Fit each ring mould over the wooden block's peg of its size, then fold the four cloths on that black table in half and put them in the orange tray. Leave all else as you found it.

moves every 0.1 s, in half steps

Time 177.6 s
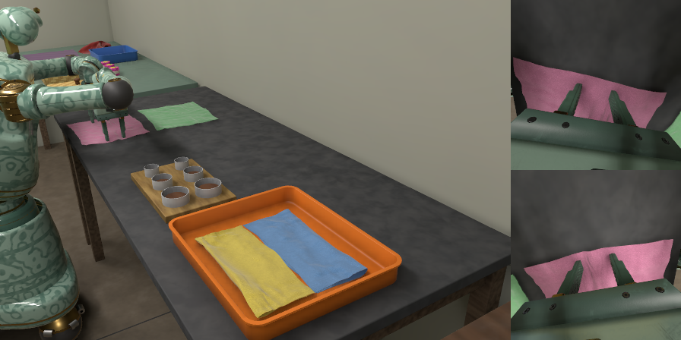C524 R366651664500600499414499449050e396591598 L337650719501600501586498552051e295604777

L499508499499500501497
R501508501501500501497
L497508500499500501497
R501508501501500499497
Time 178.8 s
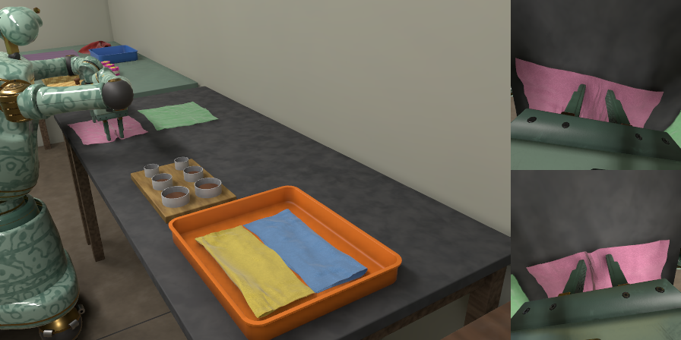C524 R366651664500600500414499449037e396591598 L337650719502600501586498551038e295604777

L497508500500500503497
R503508500500500500497
L499508499499500501497
R501508501500500500497
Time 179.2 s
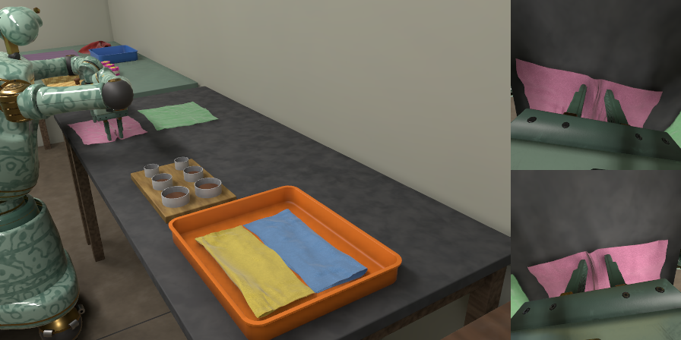C524 R366651664500600500414499449033e396591598 L337650719501600501586498551034e295604777

L497508500499500501497
R500508500501500499497
L497508500500500503497
R503508500500500500497
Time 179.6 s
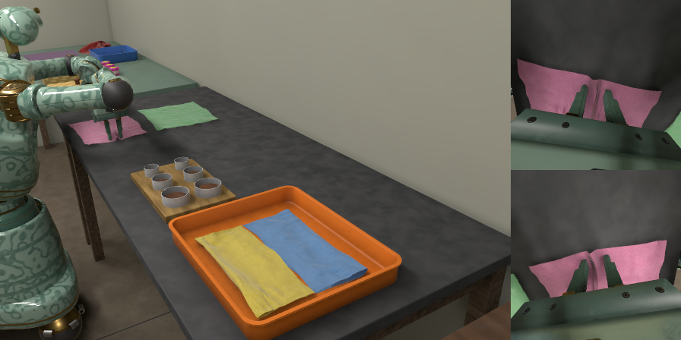C524 R366651664500600500414500449028e396591598 L337650719501600501586498551030e295604777

L497508500499500501497
R503508500500500500497
L499508499500500503497
R500508500501500499497
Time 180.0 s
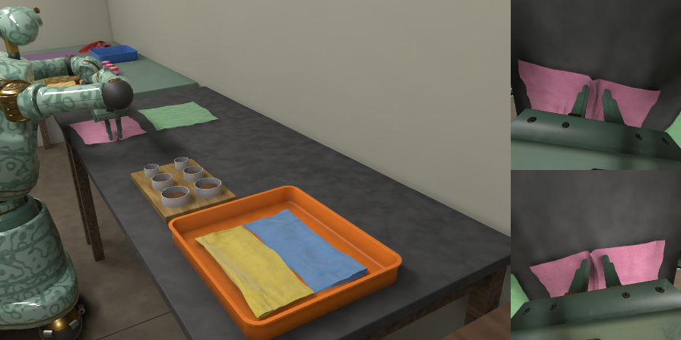C524 R367651664500600500414500449024e396591598 L337650719501600501586499551025e295604777

L497508500499500501497
R501508501500500500497
L497508500499500501497
R503508500500500500497
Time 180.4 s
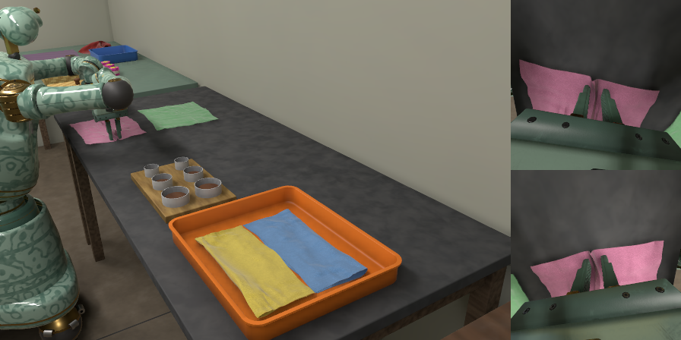C524 R366651664500600500414500449020e396591598 L337650719502600501586498551021e295604777

L499508499500500503497
R501508501500500500497
L497508500499500501497
R500508500501500499497
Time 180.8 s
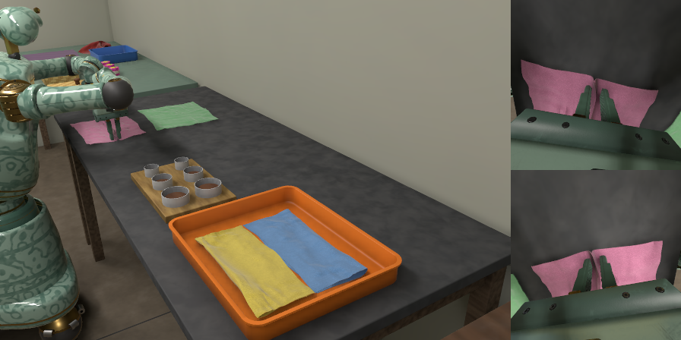C524 R367651664500600499414500449016e396591598 L337650719501600501586499551017e295604777

L497508500499500501497
R503508500500500500497
L497508500500500503497
R503508500500500500497
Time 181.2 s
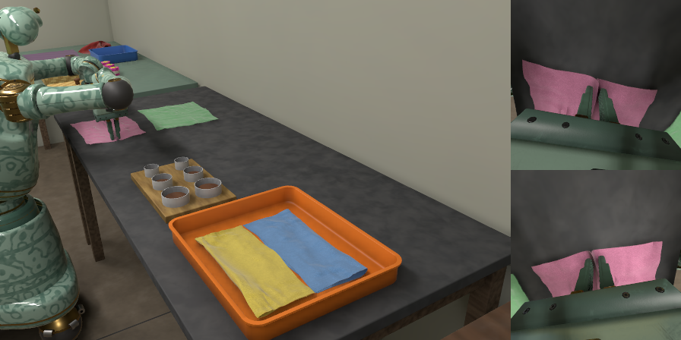C524 R366651664500600500414500449012e396591598 L337650719501600501586499551013e295604777

L499508499499500501497
R500508500500500500497
hold
hold
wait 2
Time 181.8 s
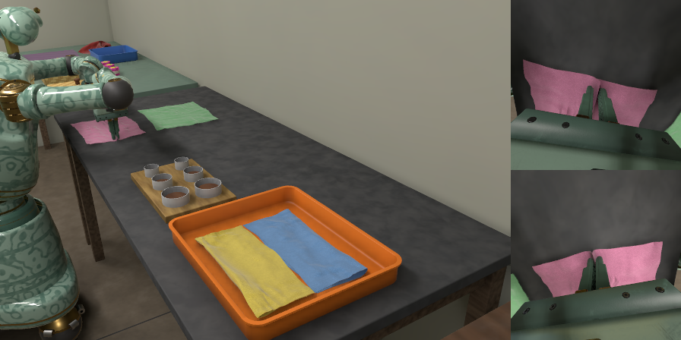C524 R367651664500600500414500449003e396591598 L337650719501600500586499551011e295604777

hold
R500508500500500500497 L497508500499500501497
hold
hold
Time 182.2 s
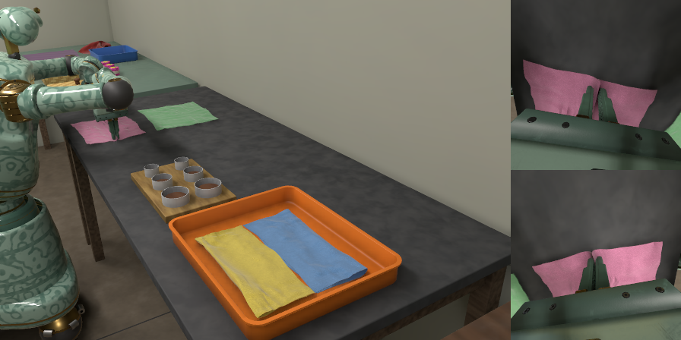C524 R367651664500600500414500449002e396591598 L337650719501600500586499551011e295604777

R500508500501500501505
hold
R500508500500500500500 L500508500501500501497
hold
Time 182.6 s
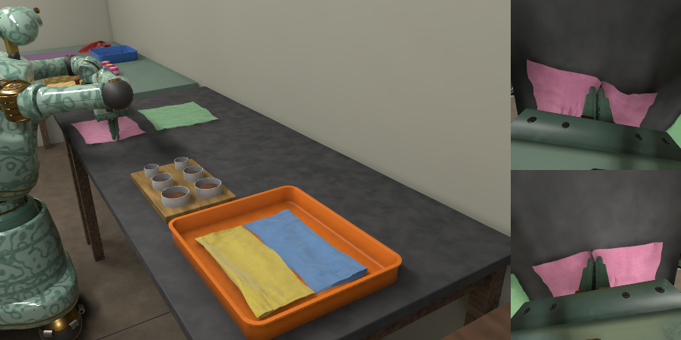C524 R367651664500600500414500449003e396591598 L337650718501600501586499551003e295604777

hold
hold
R500502500 L500502500499500501497
R500496500 L500496500
R500488500 L501488501
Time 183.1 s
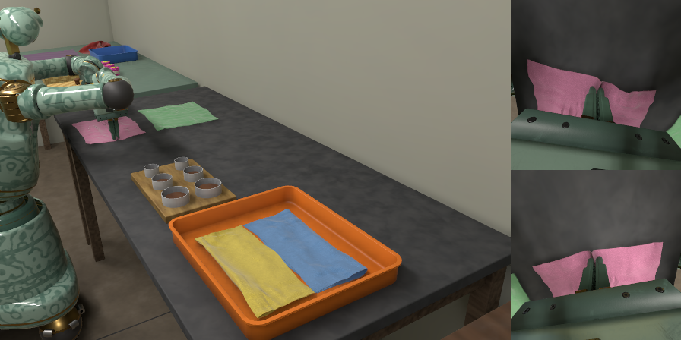C524 R367651664500600500414500449003e396591598 L337650718500600500586500551002e295603777

R499478499 L500478500500500500505
R499472499 L499472499
R499468499 L499468499
R499462499 L500462500e503484500
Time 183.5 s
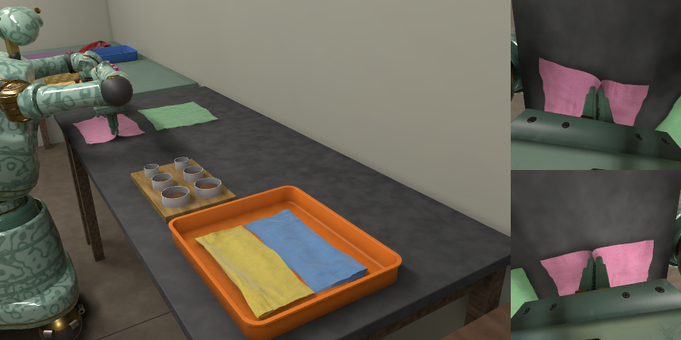C524 R367645664500600500414500449003e395587597 L337644719500600500586500552003e296600777

R500458500 L499456501
R499452499 L500452500
R499446499 L499448499
R499442499 L499442499
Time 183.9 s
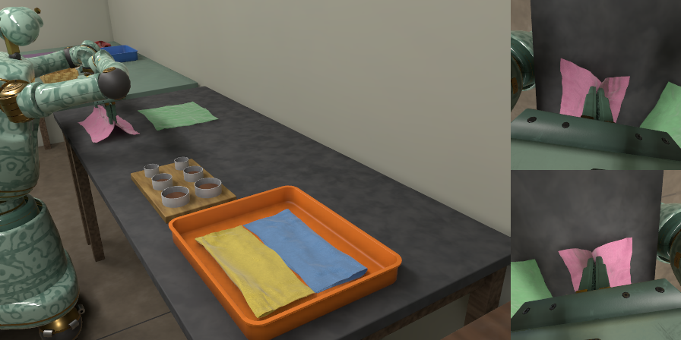C524 R367634664500600500414500449003e394581597 L337633719500600500586500551003e296594776

R499442499 L500440500
R500440500 L499438501
R500440500 L499438501
R497442500 L499442501
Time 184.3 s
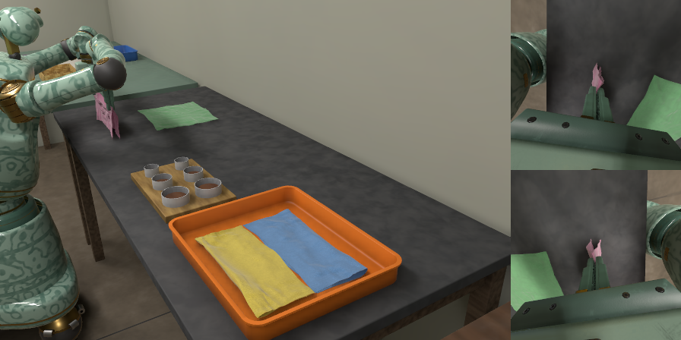C524 R367621664500600500414500449003e393574596 L337620719500600500586500551003e297585775

R497446500 L499446501
R497452500 L499452501500502500500
R496456501 L499456501
R494462503500502500500 L497462503
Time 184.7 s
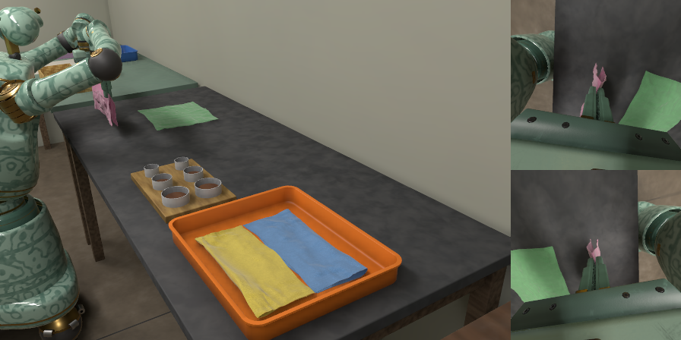C524 R366610664500600500414500449003e390567597 L337608719500600500586500551003e296577774

R494468503 L497468505
R494474503500502500500 L495474507500502500500e496490498
R493478504 L495478507e496490498
R494484503 L496484504
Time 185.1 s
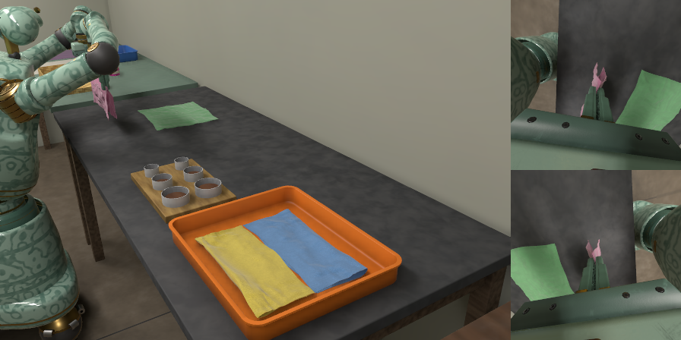C524 R365604665500600500413500450003e389564598 L336603720500600500587500550003e294573774

R496490501 L497488503
R499494501
hold
hold
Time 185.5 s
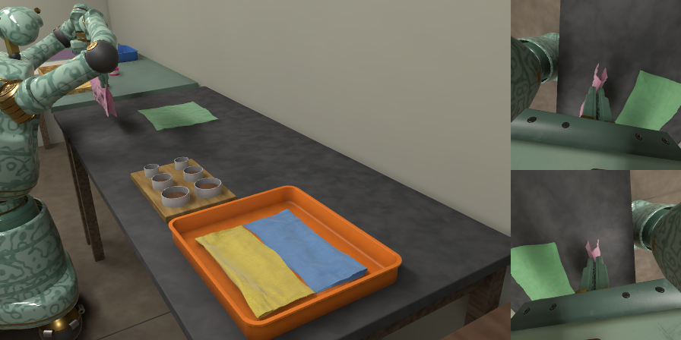C524 R365602666500600500413500450003e389563599 L336601721500600500587500550003e294572774

hold
R499498499
hold
hold
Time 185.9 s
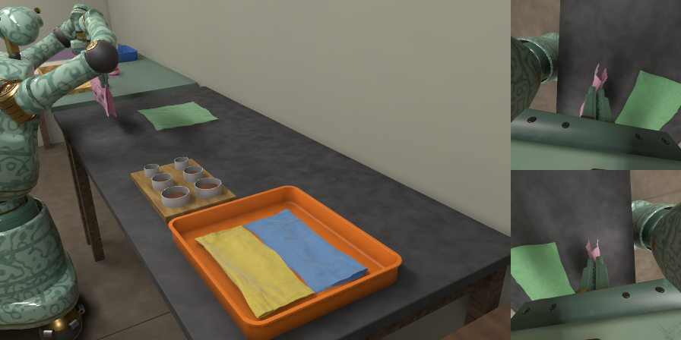C524 R365602666500600500413500450003e389563599 L336601721500600500587500550003e294572774

L500498500
hold
hold
hold
hold
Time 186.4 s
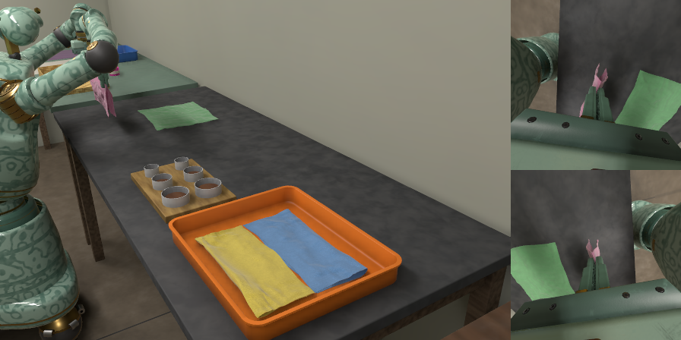C524 R365602666500600500413500450003e389563599 L336601721500600500587500550003e294572774

hold
B500497500
B500492500
B500488500
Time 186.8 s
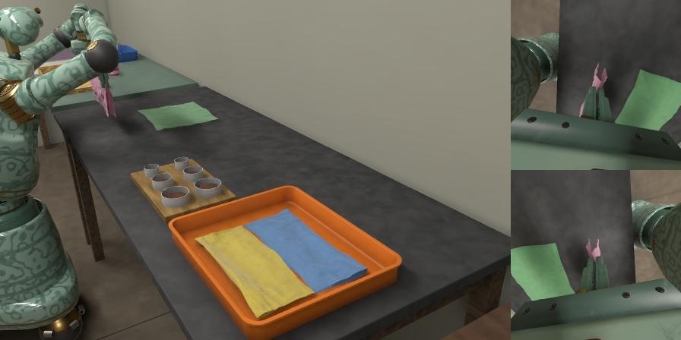C524 R365602665500600500413500450003e389563597 L337601720501600500587500550003e294572772

B500485500
B499481500
B499476500
B500472500
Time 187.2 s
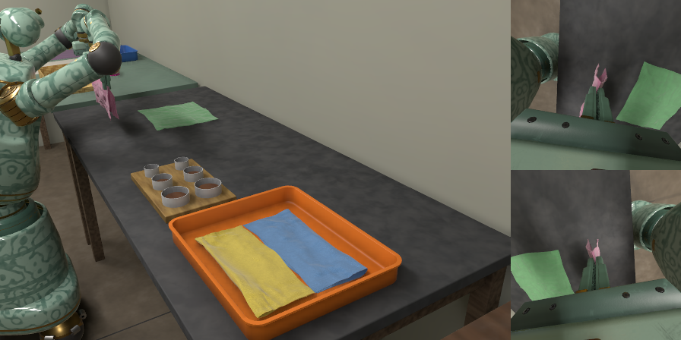C524 R369602657500600500413500450003e393563590 L341601712501600500587500550003e298572765

B500469500
B499466500
B499463500
B499458500
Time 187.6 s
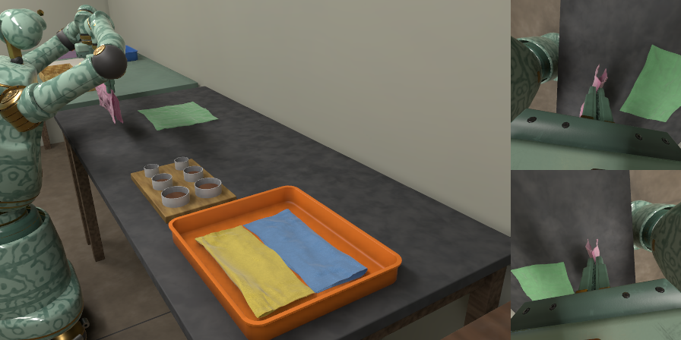C524 R377602644500600500413500450003e401563577 L348601699500600500587500550003e306572752

B499455500
B499452500
B500450500
B499447500
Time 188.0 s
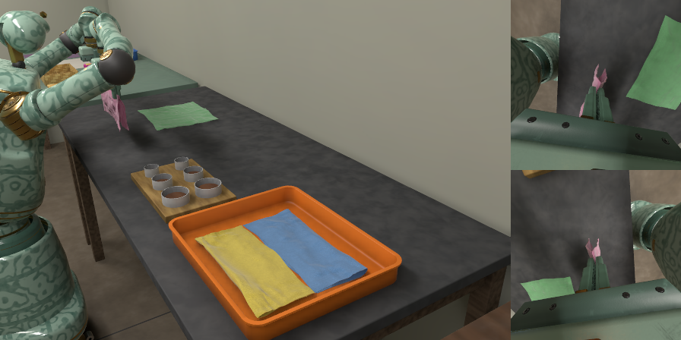C524 R387602625500600500413500450003e411563558 L358601681500600500587500550003e316572733

B499443500
B499441500
B499439499
B499438499
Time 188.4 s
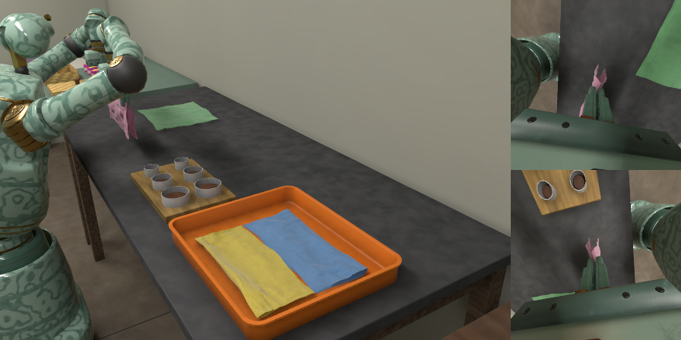C524 R400602603500600500413500450003e423563535 L371601658500600500587500550003e329572711

B499435500
B499434500
B499432500
B499431500
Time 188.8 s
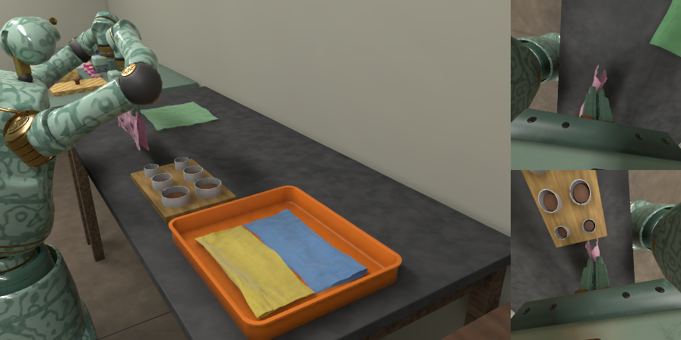C524 R412602580500600500413500450003e438563510 L384601635500600500587500550003e343572685

B499429500
B498429500
B498430500
B499428500
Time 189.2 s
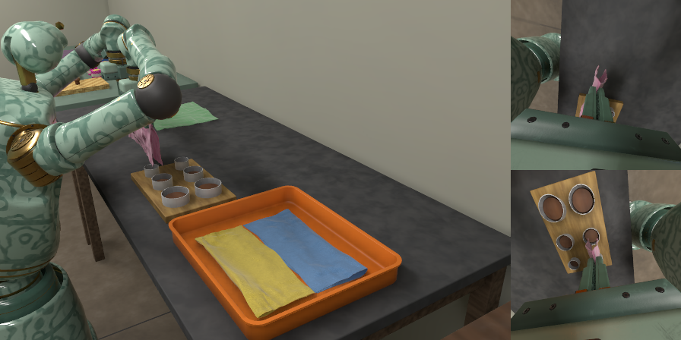C524 R427602553500600500413500450003e453563482 L399601608500600500587500550003e358572657

B499428500
B499428500
B499429500
B499430500
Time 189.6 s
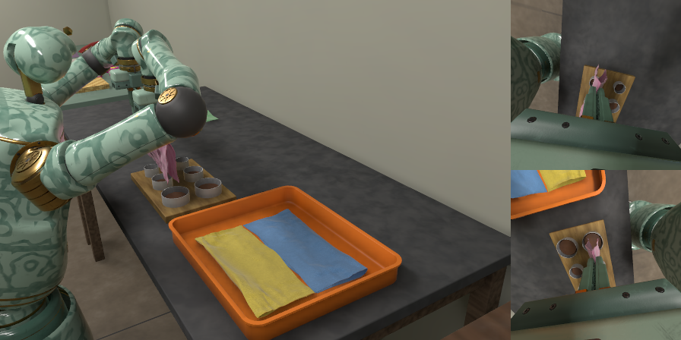C524 R444602522500600500413500450003e468563455 L416601577500600500587500550003e373572630

B499430500
B498431499
B498434499
B499435500
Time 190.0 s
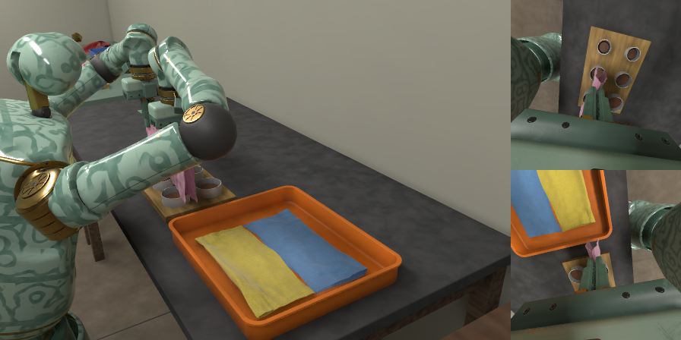C524 R459602495500600500413500450003e483563427 L431601550500600500587500550003e388572603

B499436500
B499439500
B499440500
B499444500
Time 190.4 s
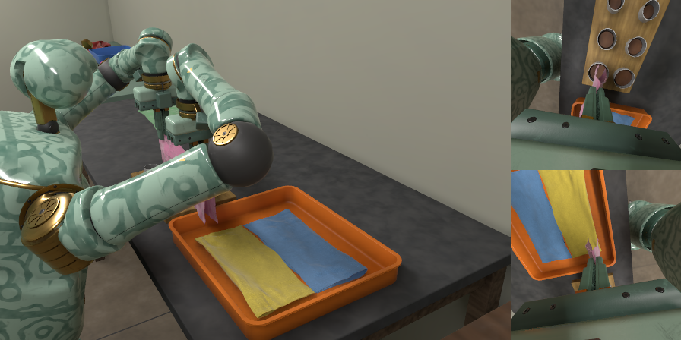C524 R471602473500600500413500450003e496563403 L442601528500600500587500550003e402572579

B499446500
B499448500
B499451500
B500454500
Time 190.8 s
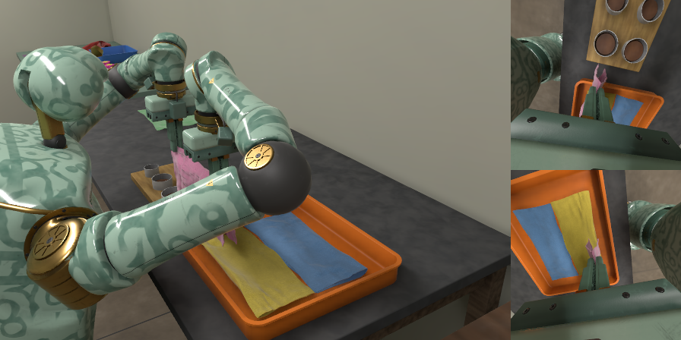C524 R482602453500600500413500450003e507563383 L454601508500600500587500550003e413572558

B500458500
B499461500
B499464500
B499468500
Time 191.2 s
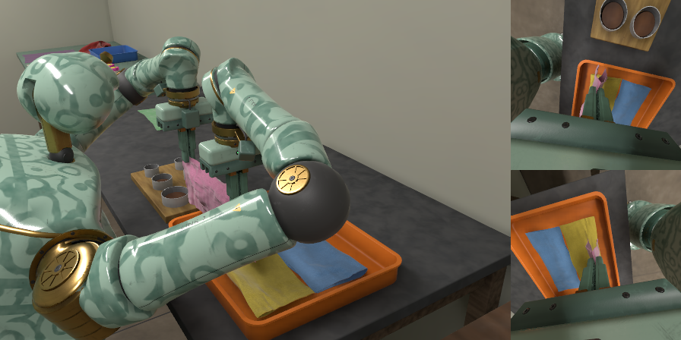C524 R492602435500600500413500450003e516563368 L464601490500600500587500550003e421572543

B500472500
B500476500
B500479500
B499483500
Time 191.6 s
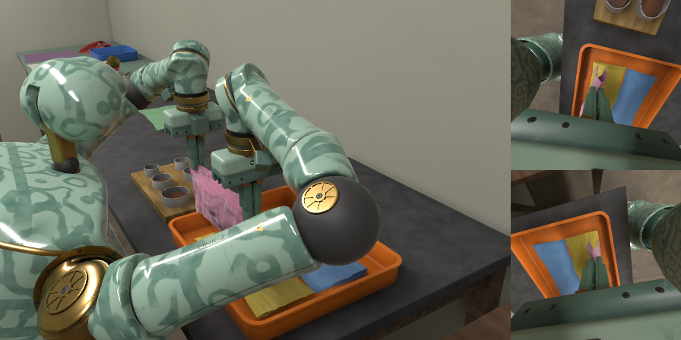C524 R497602425500600500413500450003e521563358 L469601480500600500587500550003e427572533

B499488500
B500492500
B500496500
hold
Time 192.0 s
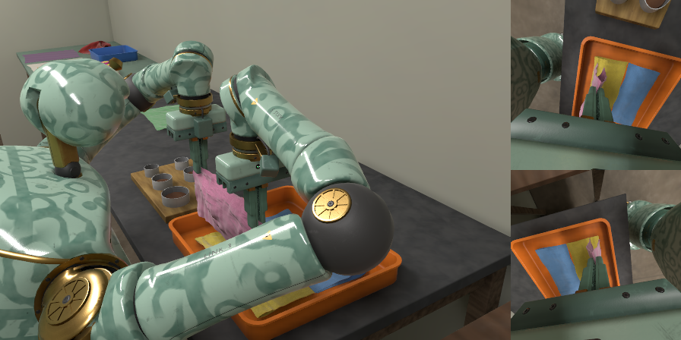C524 R499602422500600500413500450003e523563355 L471601477500600500587500550003e428572530

hold
hold
hold
hold
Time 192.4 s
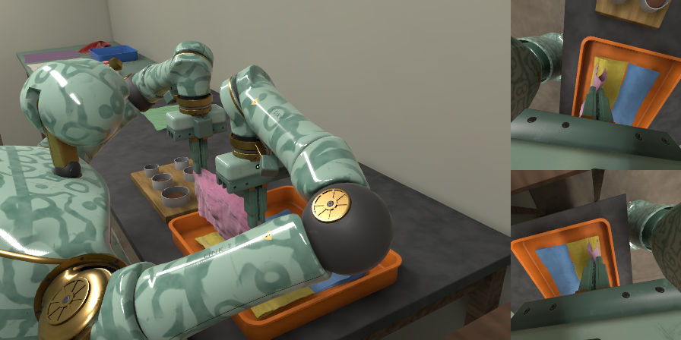C524 R499602422500600500413500450003e523563355 L471601477500600500587500550003e428572530

hold
hold
hold
hold
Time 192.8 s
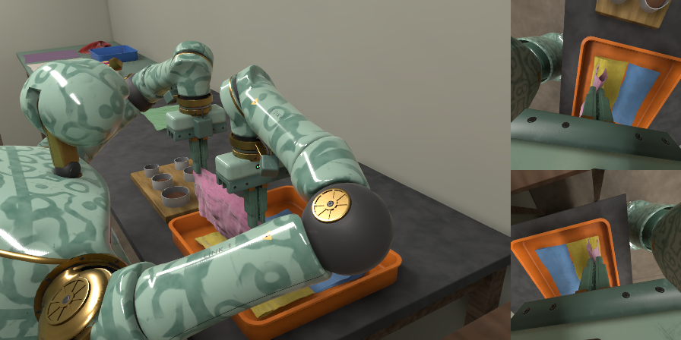C524 R499602422500600500413500450003e523563355 L471601477500600500587500550003e428572530

hold
hold
hold
R497504500 L497504500
R496510501499500501500 L496510501499500501500
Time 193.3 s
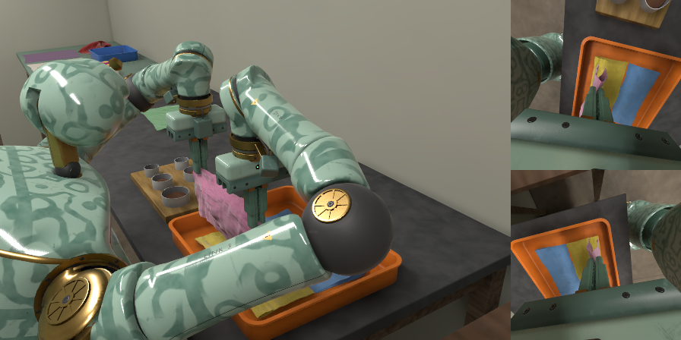C524 R499603422500600500413500450003e523563355 L471601477500600500587500550003e428572530

R494518503 L494516503
R491524502500500503500 L491522502500500503500
R491530502498500504500 L489530502498500504500
R491534505498500504500 L488534505497500505500
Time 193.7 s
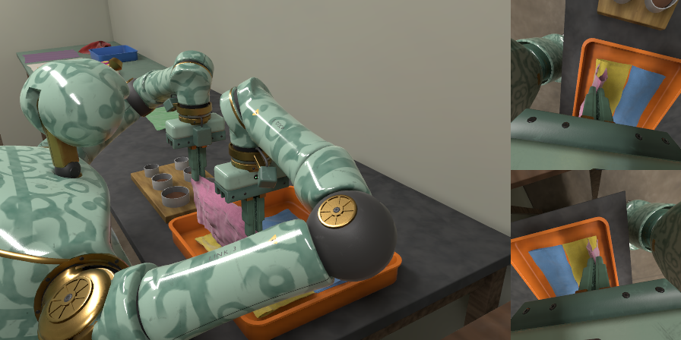C524 R498608422498600499413497450003e524566356 L469606478498600499587502550003e428576532

R490540507497500505500 L488540508497500505500
R493542507495500507500 L491542508497500505500
R502542509495500507500 L500544508497500508500
R512540513495500507500 L511542512495500510500
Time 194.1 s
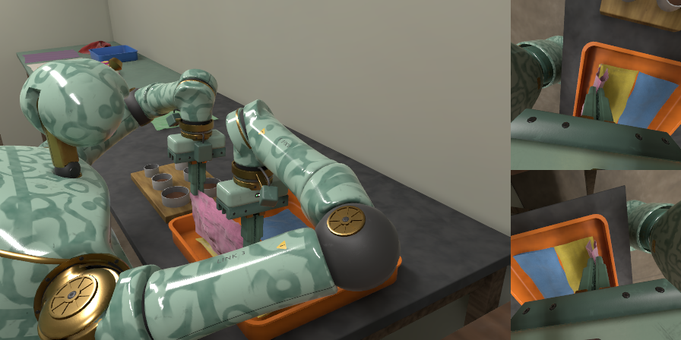C524 R497617424493600496414492450003e527572359 L468616479493600496587508550003e426583534

R518538514495500510500 L518536514495500510500
R522536515494500511500 L523534514495500510500
R526532514495500510500 L526532514495500510500
R527532516495500510500 L527532516492500509500
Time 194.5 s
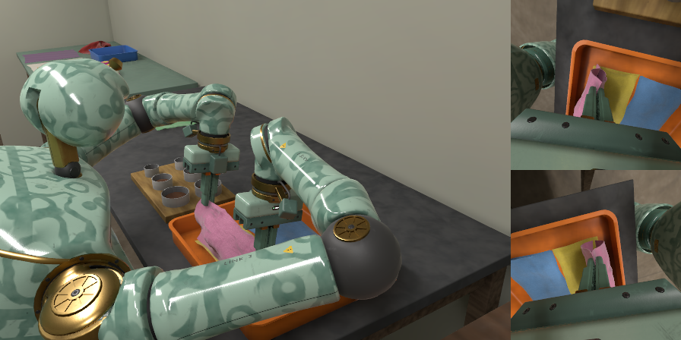C524 R502626428485599492415483451003e528577362 L473624483485599492585517549003e428587534

R527530516495500510500 L526530514492500509500
R526530517494500508500 L526530514495500510500
R527528516494500508500 L527528516497500508500
R527528516495500510500 L530528516494500508500
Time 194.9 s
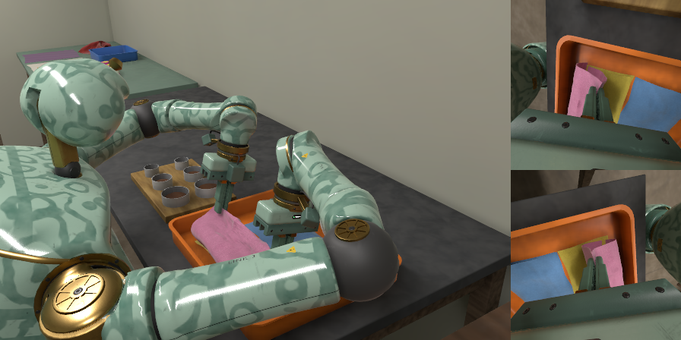C524 R508633431478597487416474452003e529581366 L479631487477597488584526548003e432590532

R529526517495500510500 L530528516494500508500
R529526517495500510500 L530526516495500507500
R529522517497500508500 L527522516495500507500
R527520516497500505500 L527520516495500507500
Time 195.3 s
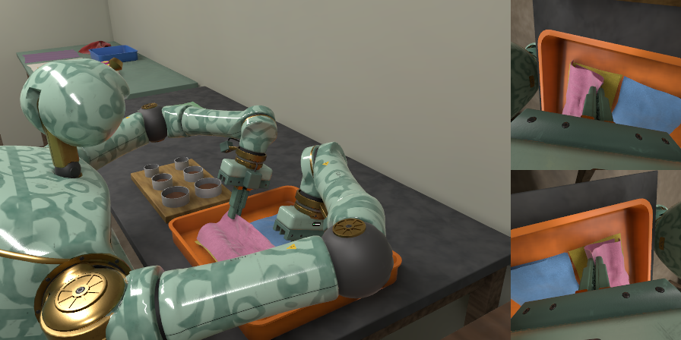C524 R515639435471594483418466453003e529584372 L486637490471594483582534547003e436591529

R525516516497500505500 L526516514497500505500
R523514514497500505500 L525514513498500504500
R522512513497500505500 L523512511498500504500
R519512512498500504500 L521512511498500504500
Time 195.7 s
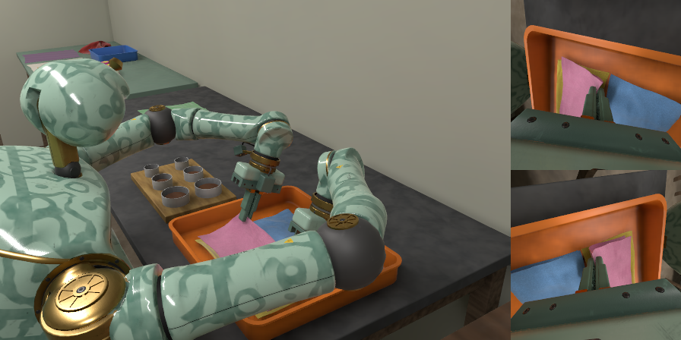C524 R521642438466592481420461454003e528585377 L492641494467592481580538546003e441592526

R518510511497500503500 L518510511498500504500
R516508509497500503500 L515508508497500503500
R512506508 L514506506
R509506508500500503500 L511506506499500501500
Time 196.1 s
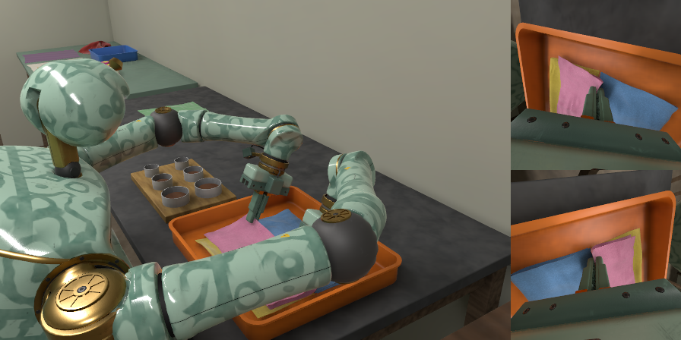C524 R524645441464591479421459455003e527586382 L496643496464591479579541545003e444592523

R508504503 L508504503
R505502503 L505502503
R501500501
hold
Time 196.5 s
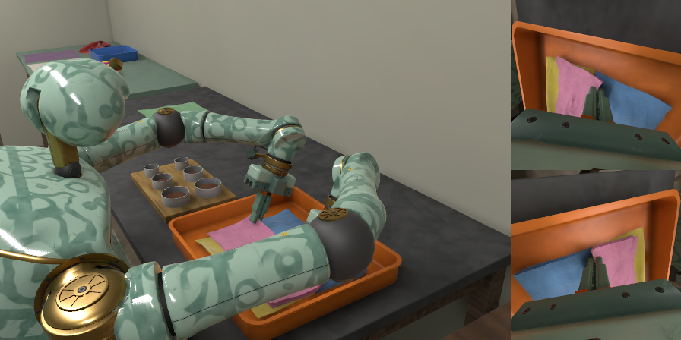C524 R526645442464591479421458455003e526587383 L497644497464591479579542545003e446592522

hold
R499500499499500501521 L499500499499500501522
hold
hold
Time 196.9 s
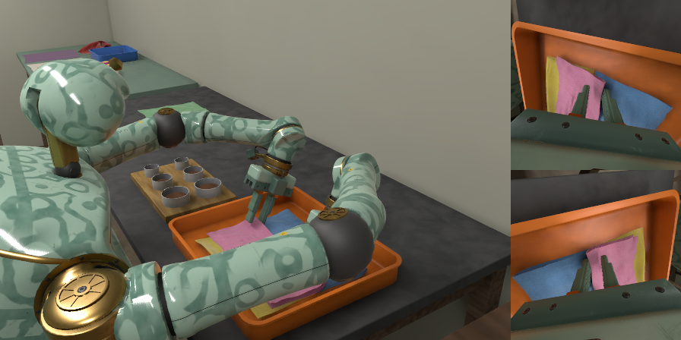C524 R526646442463590479422457455024e526587384 L497644497464591479579542545025e446592522

hold
hold
R500498500 L500498500
hold
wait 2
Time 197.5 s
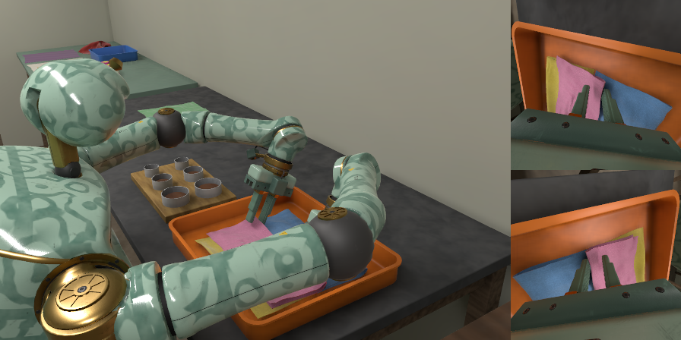C524 R526646442463590479422457455024e526587384 L497644497463591479579542545025e446592521

R500492500501500499500 L500492500501500499500
R503486503502500496500 L503486500503500497500
R507480505503500495500 L505480503503500495500
R510474505505500493500 L507476505503500495500
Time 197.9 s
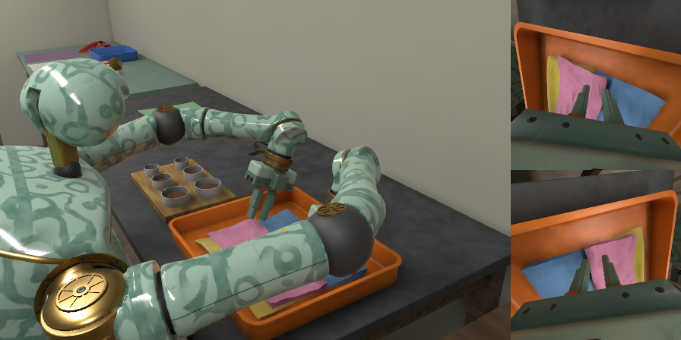C524 R527642442466592480420460454024e526585384 L498641497466592480580539546025e446590522

R514468506506502492500 L511468506505500493500
R516462509506502489500 L515462508506500489500e497484500
R521458511506500486500 L518460511508500485500
R523458514509500484500 L523458514511500482500
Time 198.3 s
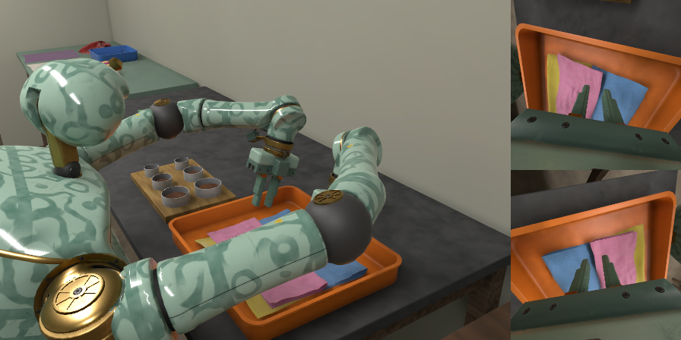C524 R532634445474596485417470453024e525580383 L502633500475596485583529547025e445587521

R527458516511500479500 L529458517512500481500
R532462517513500478500 L533462516511500479500
R541470525513500478500 L543470524513500478500
R549482528511500479500 L548484530513500478500
